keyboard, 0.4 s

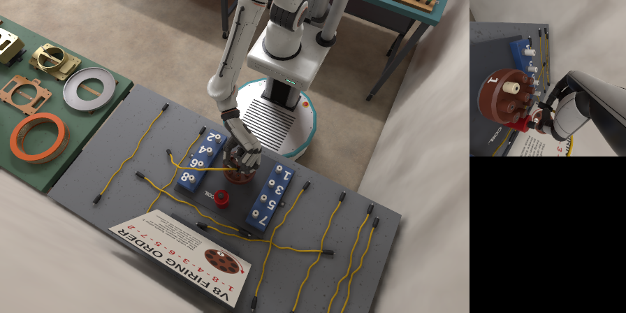R 0 962 321, -32 61 -72, 91 0 -41, 2, tips 27 50 155, 26 81 157, 9 64 88, -14 61 79, -31 60 71. Base. Camera 1129, -1 93 37, 100 1 0

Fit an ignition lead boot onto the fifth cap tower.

> f2 s1 x2
